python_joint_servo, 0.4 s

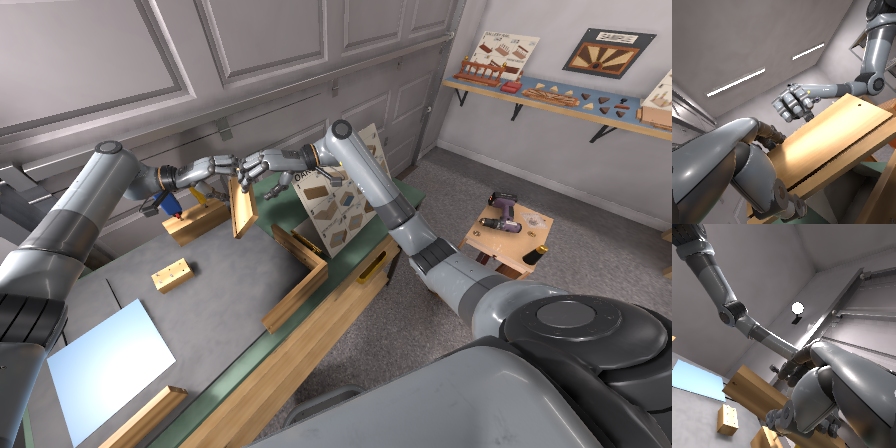R joints 38 22 -11 91 104 -73 -57, 586 15 280, 2 72 -70, -4 70 72, 44, tips 17 16 124, 26 77 125, 6 77 124, -15 78 121. L joints 58 37 -33 53 135 -77 -81, 665 71 244, 0 -71 -70, 1 70 -71, 78, tips 16 -3 124, 28 -98 125, 6 -98 125, -17 -98 121. Torso joints 724. Base. Camera 125 -25 636, 62 -22 -75, -33 -94 0
right.servo_j([0.661, 0.390, -0.190, 1.583, 1.807, -1.282, -0.991])
right.gripper.move(0.044)
right.move_thumb(0.017, 0.016, 0.124)
right.move_index(0.026, 0.077, 0.125)
right.move_middle(0.006, 0.077, 0.124)
right.move_ring(-0.015, 0.078, 0.121)
left.servo_j([1.011, 0.646, -0.569, 0.932, 2.364, -1.336, -1.415])
left.gripper.move(0.078)
left.move_thumb(0.016, -0.003, 0.124)
left.move_index(0.028, -0.098, 0.125)
left.move_middle(0.006, -0.098, 0.125)
left.move_ring(-0.017, -0.098, 0.121)
torso.move(0.724)
base.move(0.000, 0.000, 0.000)

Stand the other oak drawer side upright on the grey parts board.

right.servo_j([0.685, 0.371, -0.189, 1.536, 1.828, -1.309, -1.036])
right.move_middle(0.006, 0.076, 0.124)
right.move_ring(-0.016, 0.078, 0.121)
left.servo_j([1.011, 0.647, -0.569, 0.932, 2.364, -1.337, -1.412])
left.gripper.move(0.064)
left.move_thumb(0.022, -0.058, 0.109)
left.move_index(0.025, -0.066, 0.125)
left.move_middle(0.006, -0.086, 0.125)
left.move_ring(-0.017, -0.086, 0.122)
